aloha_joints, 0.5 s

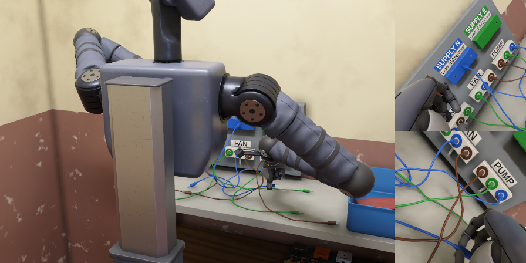R joints 18 50 -49 125 12 -73 51, 441 -197 48, 4 -8 -100, 99 15 3, 0, tips 19 36 106, 19 56 107, 7 45 62, -10 43 55, -22 42 51. L joints 116 38 -126 130 37 -51 90, 489 73 239, 21 -3 -98, -87 45 -20, 9, tips 18 -30 106, 18 -64 108, 6 -44 74, -10 -41 66, -21 -39 59. Torso joints 760. Base. Camera -971 -456 673, 90 34 -28, 35 -94 -2
[2.026, 0.656, -2.193, 2.268, 0.642, -0.899, 1.565, 0.09, 0.018, -0.030, 0.106, 0.018, -0.064, 0.108, 0.006, -0.044, 0.074, -0.010, -0.041, 0.066, -0.021, -0.039, 0.059, 0.317, 0.865, -0.860, 2.189, 0.216, -1.266, 0.890, 0.00, 0.019, 0.036, 0.106, 0.019, 0.056, 0.107, 0.007, 0.045, 0.062, -0.010, 0.043, 0.055, -0.022, 0.042, 0.051, 0.760, 0.000, 0.000, 0.000]

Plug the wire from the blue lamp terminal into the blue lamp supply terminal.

[1.871, 0.542, -2.187, 2.271, 0.656, -1.243, 1.890, 0.10, 0.018, -0.029, 0.107, 0.018, -0.063, 0.108, 0.006, -0.044, 0.075, -0.010, -0.041, 0.065, -0.021, -0.039, 0.060, 0.318, 0.867, -0.859, 2.191, 0.219, -1.267, 0.890, 0.00, 0.021, 0.056, 0.095, 0.024, 0.036, 0.089, 0.007, 0.045, 0.062, -0.010, 0.043, 0.056, -0.022, 0.042, 0.050, 0.760, 0.000, 0.000, 0.000]
